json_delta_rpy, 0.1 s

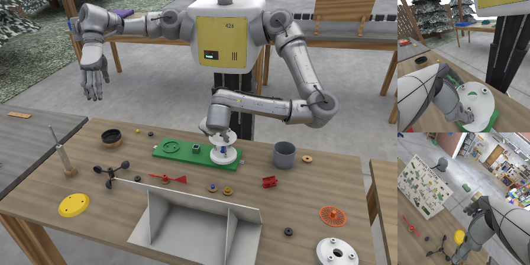R 566 -301 413, 0 0 -100, 97 26 0, 104, tips 9 -10 133, 25 112 135, 6 113 135, -11 113 131. L 392 54 148, -40 23 -89, 46 89 2, 49, tips 11 -6 134, 17 -94 135, 7 -48 69, -11 -46 61. Base. Camera 1284 326 847, -75 -30 -59, -32 94 -7

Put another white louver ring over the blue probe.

{"left": {"position": {"x": 0.0, "y": 0.3, "z": -2.8}, "grip": 0.33}}
